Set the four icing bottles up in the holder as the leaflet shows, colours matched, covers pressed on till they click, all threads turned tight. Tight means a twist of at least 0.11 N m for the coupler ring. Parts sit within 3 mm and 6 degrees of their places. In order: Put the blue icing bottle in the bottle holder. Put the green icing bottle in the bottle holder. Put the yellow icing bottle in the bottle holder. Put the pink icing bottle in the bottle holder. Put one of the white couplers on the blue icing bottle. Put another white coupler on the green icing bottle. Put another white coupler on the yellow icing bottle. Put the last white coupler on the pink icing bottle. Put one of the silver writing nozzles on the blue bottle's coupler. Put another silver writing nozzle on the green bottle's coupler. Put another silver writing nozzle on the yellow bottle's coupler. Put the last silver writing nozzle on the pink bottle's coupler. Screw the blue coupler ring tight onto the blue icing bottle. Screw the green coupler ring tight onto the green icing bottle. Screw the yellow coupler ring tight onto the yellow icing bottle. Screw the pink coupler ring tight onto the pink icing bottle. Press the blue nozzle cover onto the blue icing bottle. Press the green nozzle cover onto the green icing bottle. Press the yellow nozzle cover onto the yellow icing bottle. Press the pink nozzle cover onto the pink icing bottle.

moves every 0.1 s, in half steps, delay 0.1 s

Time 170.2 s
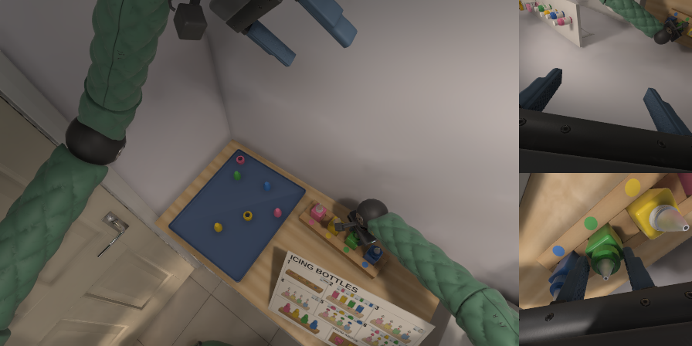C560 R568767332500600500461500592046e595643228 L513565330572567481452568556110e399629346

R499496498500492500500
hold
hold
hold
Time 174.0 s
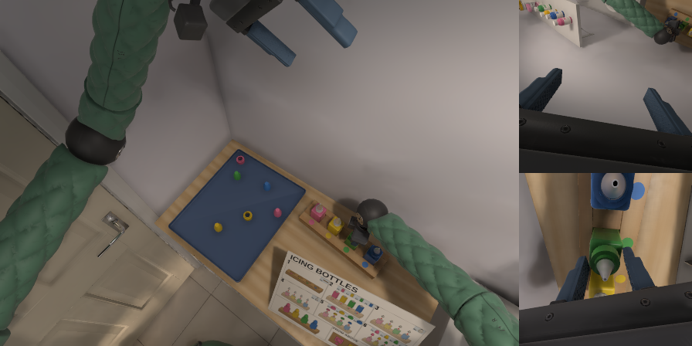C560 R568767332500600500472500404046e595646226 L513565330572567481452568556110e399629346

R498498494499390498500e495504519
R497496499499386498500
R497494499500386500500
R497496497500386500500e495502519
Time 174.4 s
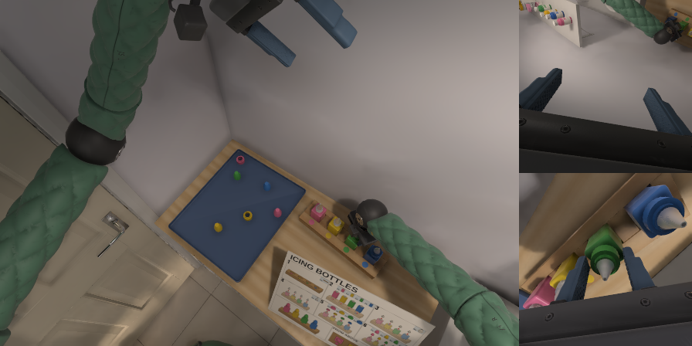C560 R568768332500600500541500409046e595646226 L513565330572567481452568556110e399629346

R497496497500388500500
R497496499500386500500
R497496499500386500500e494504522
R497496497499388498500
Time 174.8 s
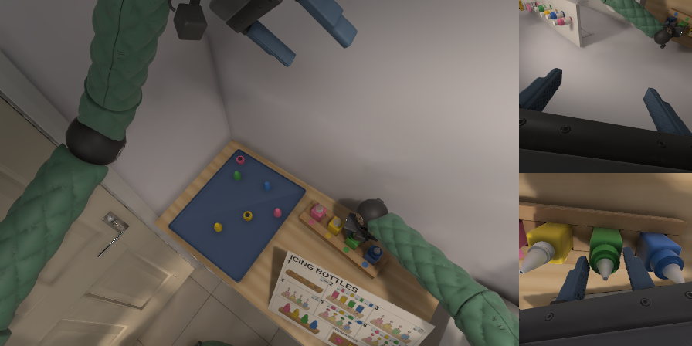C560 R568768332500600500594500467046e595645226 L513565330572567481452568556110e399629346

R497496499499386498500
R497498497500386500500e494506522
R497496499500388500500
R497494499500386500500
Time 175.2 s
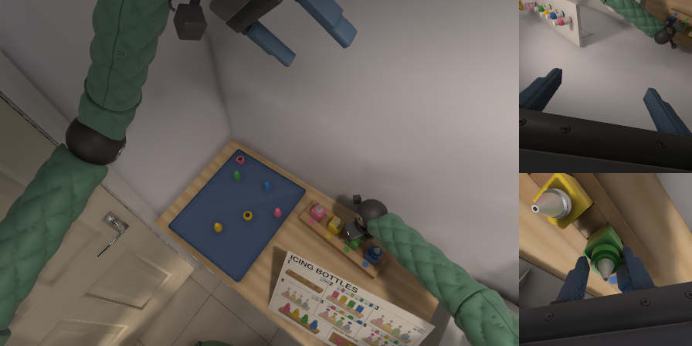C560 R568767332500600500583500556046e595644227 L513565330572567481452568556110e399629346

R497496497500386500500e494506522
R497496497500388500500
R497496499500386500500
R499496498500390500500e494504522
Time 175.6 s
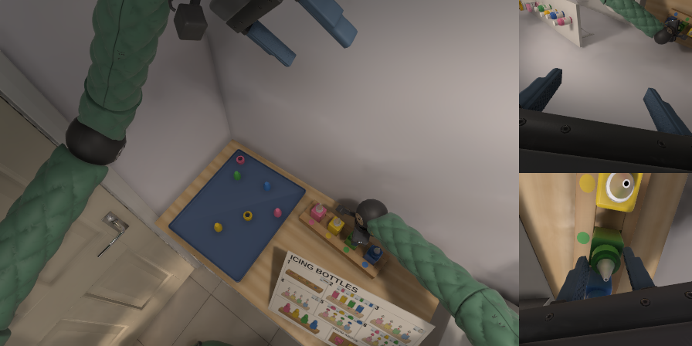C560 R568767332500600500526500596046e595644227 L513565330572567481452568556110e399629346

R497496499500404500500
R497496499500424500500
R497496497500450500500
R499496496500468500478
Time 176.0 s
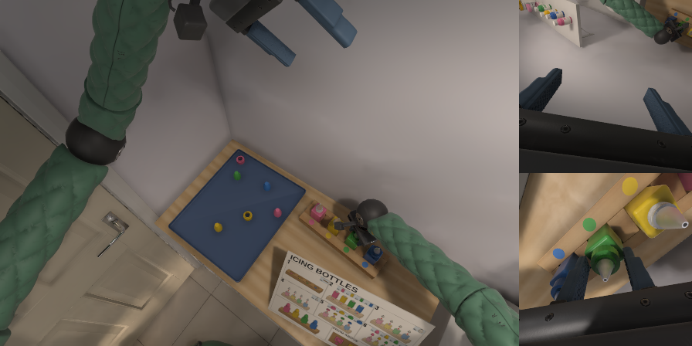C560 R568768332500600500461500592046e595644227 L513565330572567481452568556110e399629346

R497496497499482498500
hold
R497496499500498500500
hold
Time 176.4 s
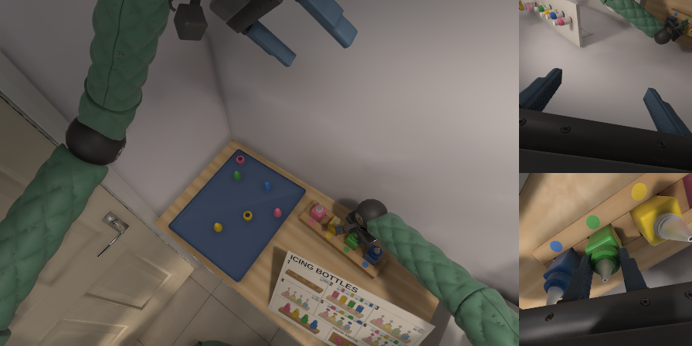C560 R568768332500600500453500588035e595644228 L513565330572567481452568556110e399629346

hold
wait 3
R497496499500522500500
R497496499500550500500e494504522
R497496499502578499500
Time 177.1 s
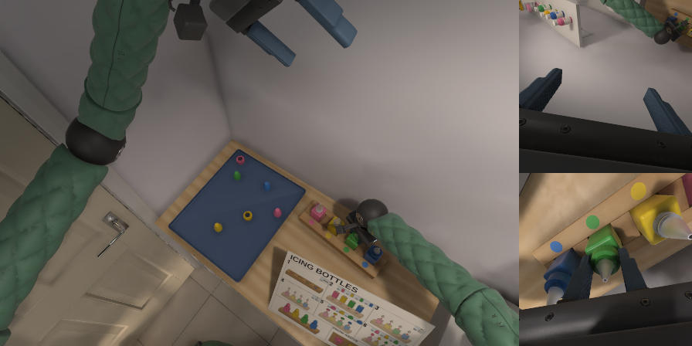C560 R568768332500600500458500591035e595644228 L513565330572567481452568556110e399629346

R497496497502600499500
R497496497500608500500e495510515
R497496497500612500500
R497496499500612500500
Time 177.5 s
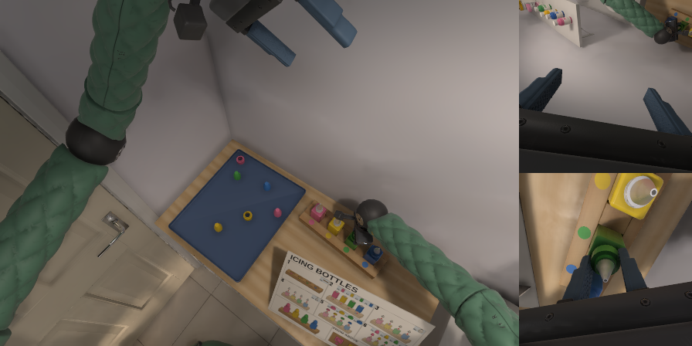C560 R568768332500600500532500595035e595644228 L513565330572567481452568556110e399629346

R497496499500612500500e495512515
R497496499500612500500
R497496499499614498500e494506522
R497496497502614499500
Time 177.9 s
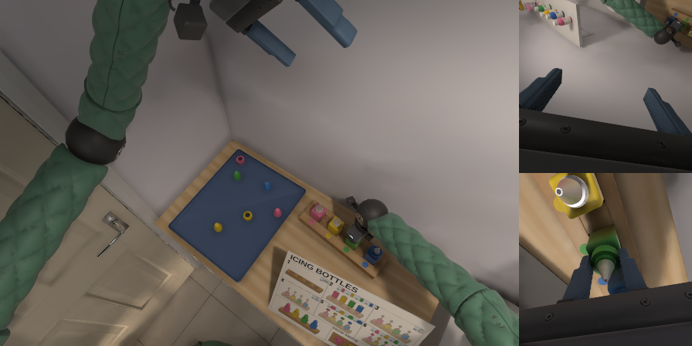C560 R568768332500600500585500552035e595645227 L513565330572567481452568556110e399629346

R499496496502614499500
R499496496500612500500e495508515
R497496499500612500500
R497496499499610498500
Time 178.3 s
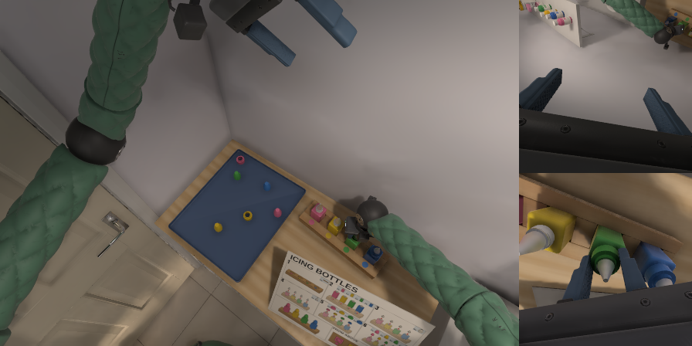C560 R568768332500600501596501474035e595645226 L513565330572567481452568556110e399629346

R497496497499612498500e494510522
R497496497500610500500
R497496497500610500500
R499496496498594501500e494510522
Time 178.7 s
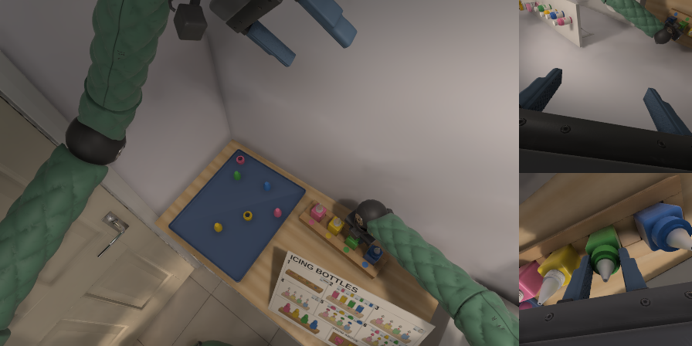C560 R568768332500600501548500412035e595646226 L513565330572567481452568556110e399629346

R497496497498580501500
R497496497500562500500
R497496497500546500500
R497496497498530501500
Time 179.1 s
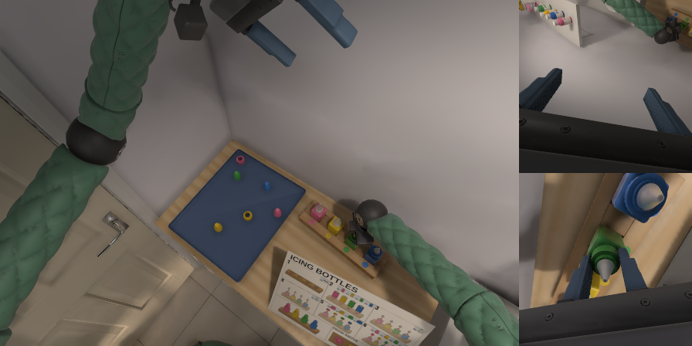C560 R568768332500600501491501400035e595646226 L513565330572567481452568556110e399629346

R497496497498522501500
R497496497500520500500
R497496497500520500500
R497496497500520500500
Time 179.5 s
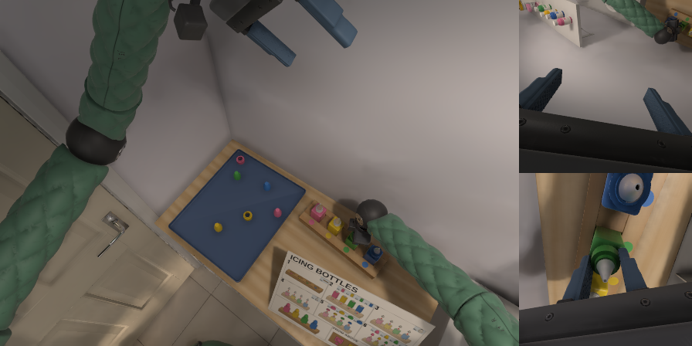C560 R568768332500600500472501404035e595647226 L513565330572567481452568556110e399629346

R497496497500518500500e494502522
R497496499500518500500
R497496499498518501500
R497496499498520501500
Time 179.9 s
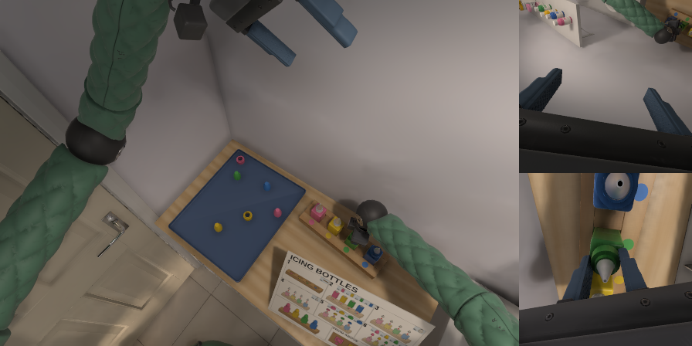C560 R568768332500600501459501409035e595646226 L513565330572567481452568556110e399629346

R497496497500520500500
R497496497500520500500
R497496497500520500500
R497494497500520500500
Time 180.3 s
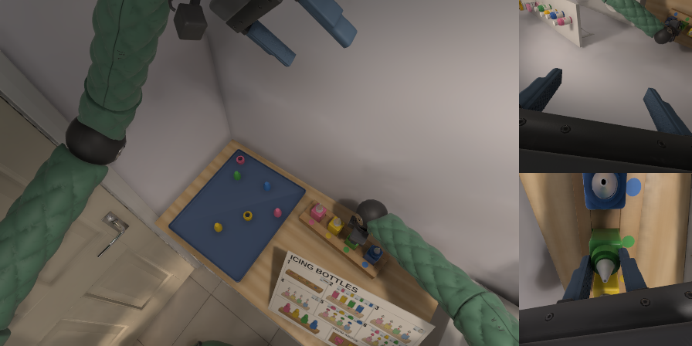C560 R568768332500600500447501415035e595647226 L513565330572567481452568556110e399629346

R497494497500520500500
R497496499500494500500
hold
hold
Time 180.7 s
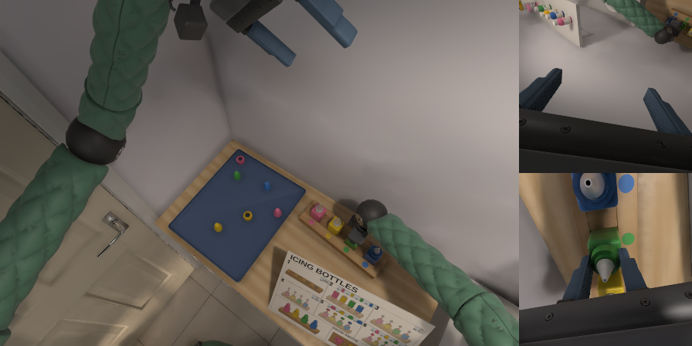C560 R568768332500600500441500419035e595647226 L513565330572567481452568556110e399629346

L497498497
hold
R497496499500500500511
hold
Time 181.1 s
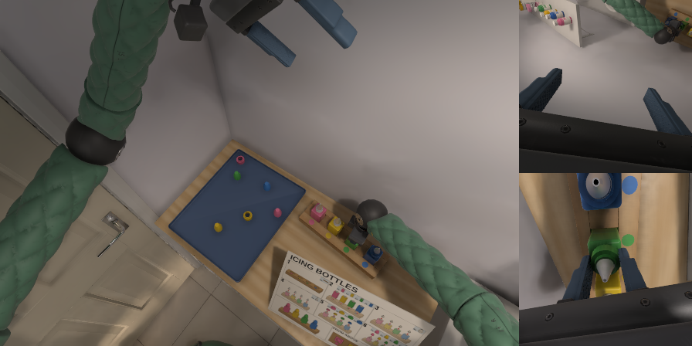C560 R568768332500600500444500417035e595647226 L513565330572567481452568556110e399629346

hold
hold
hold
hold
R497488497501490497500
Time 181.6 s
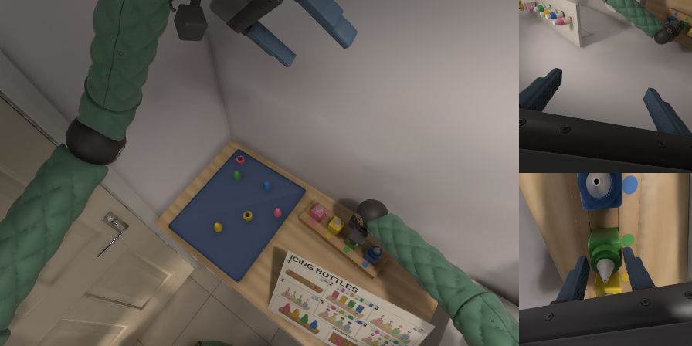C560 R568768332500600500444500417046e595647226 L513565330572567481452568556110e399629346

R497478497501470497500
R497460499500444500500
R496444500498418501500e500482504
R489432500500398500500e500476504
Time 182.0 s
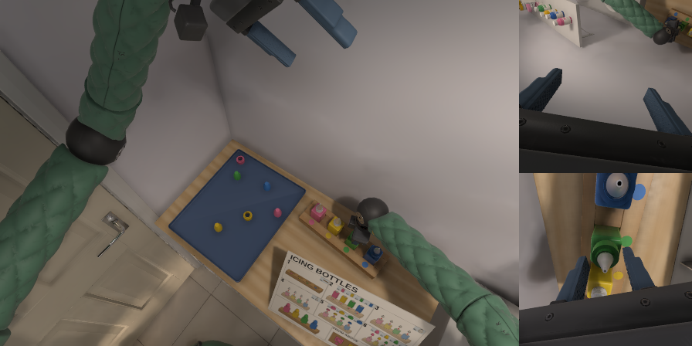C560 R568763332500600501469501405046e596646224 L513566330572567481452568556110e399629346

R478434504500392500500e497480514
R464444508499390498503e494486524
R451458513499390498500e492492533
R440472517500388500500e488496547
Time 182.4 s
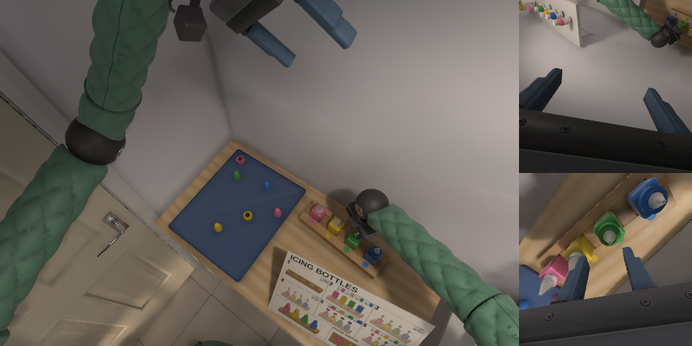C560 R563751334500600501545500411049e596640223 L513565329572567481452568556110e399629346

R436488518498390501500e484500553
R424502521499394498500e480506566
R407514526499394498500e473510579
R395520528500394500500e467510592
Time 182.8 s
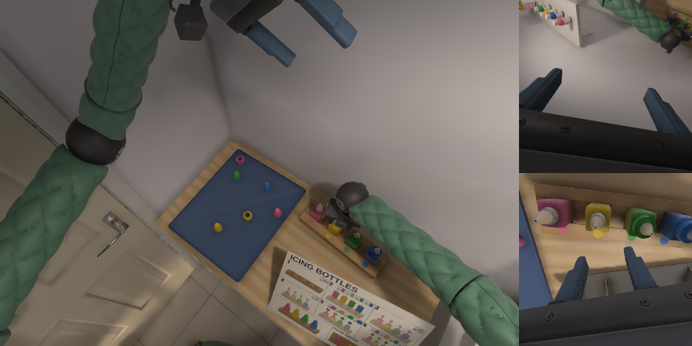C560 R549750338501600500595500468049e594639231 L513566330572567481452568556110e399629346

R391522530498396501500
R391520530500398500500
R388520531500394500500
R390520532500394500500e448516598
